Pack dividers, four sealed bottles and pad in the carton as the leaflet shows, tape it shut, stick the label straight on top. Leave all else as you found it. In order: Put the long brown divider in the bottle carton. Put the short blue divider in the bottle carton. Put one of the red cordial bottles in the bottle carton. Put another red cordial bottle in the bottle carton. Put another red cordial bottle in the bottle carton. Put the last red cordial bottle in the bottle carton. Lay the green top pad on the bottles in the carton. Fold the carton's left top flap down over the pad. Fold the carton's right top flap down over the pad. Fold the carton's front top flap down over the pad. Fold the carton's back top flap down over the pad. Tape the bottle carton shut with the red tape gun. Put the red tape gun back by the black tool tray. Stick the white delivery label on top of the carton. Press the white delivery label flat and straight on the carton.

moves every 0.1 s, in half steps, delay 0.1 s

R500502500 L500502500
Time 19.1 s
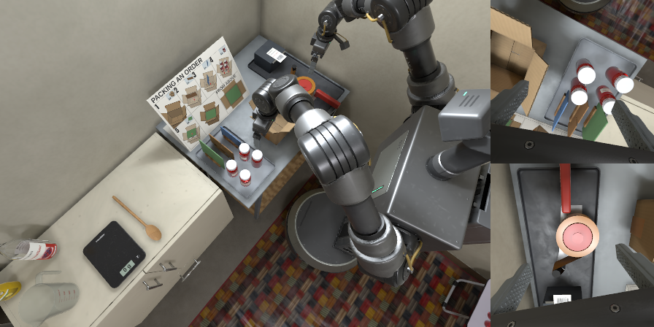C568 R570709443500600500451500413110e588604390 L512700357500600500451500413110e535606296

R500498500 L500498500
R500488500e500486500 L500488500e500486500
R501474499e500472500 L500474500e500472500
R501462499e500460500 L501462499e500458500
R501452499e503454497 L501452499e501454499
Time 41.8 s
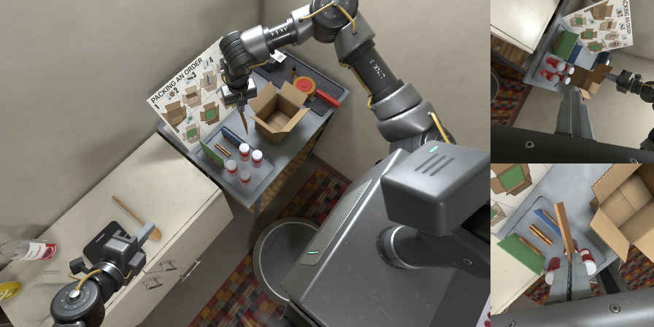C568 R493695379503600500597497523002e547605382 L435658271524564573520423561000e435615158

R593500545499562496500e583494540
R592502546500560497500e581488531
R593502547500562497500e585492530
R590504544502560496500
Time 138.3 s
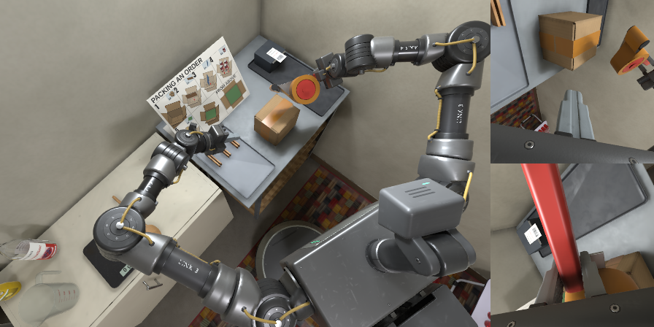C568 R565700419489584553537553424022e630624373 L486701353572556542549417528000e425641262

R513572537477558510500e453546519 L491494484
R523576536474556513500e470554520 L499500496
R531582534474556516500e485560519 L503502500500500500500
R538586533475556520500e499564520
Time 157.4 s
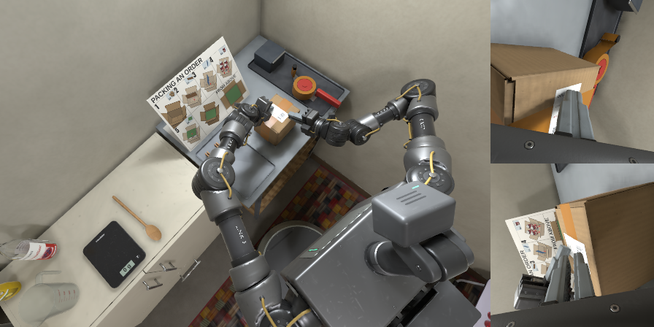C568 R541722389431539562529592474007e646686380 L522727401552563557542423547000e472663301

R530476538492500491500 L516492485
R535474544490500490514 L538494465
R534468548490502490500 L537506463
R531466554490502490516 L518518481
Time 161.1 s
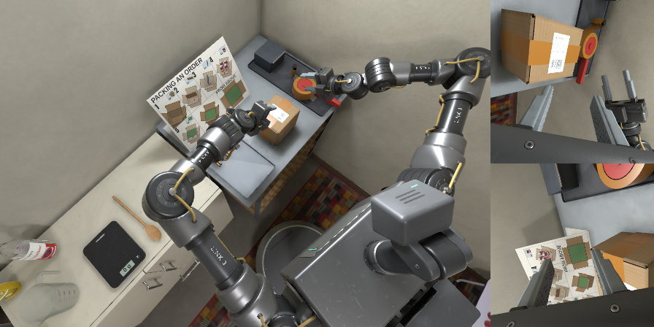C568 R553704415438556555541583462050e658650376 L517697375552564557543423547050e451634282

done
